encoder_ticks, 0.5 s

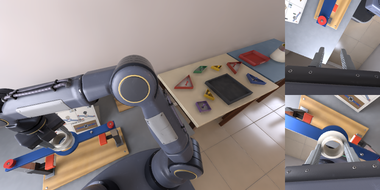R joints -52 49 17 72 -21 80 43, 307 205 304, 0 0 -100, 50 -86 0, 55. L joints -2 -19 -25 100 -26 89 -92, 241 439 372, 0 0 -100, -93 -36 0, 41. Torso joints 501. Base. Camera 41 -29 759, 57 -25 -78, -41 -91 0
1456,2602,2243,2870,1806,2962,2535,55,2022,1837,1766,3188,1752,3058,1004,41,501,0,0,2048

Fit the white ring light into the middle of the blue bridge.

1459,2601,2241,2891,1805,2942,2538,45,2022,1836,1766,3188,1752,3058,1004,41,501,0,0,2048
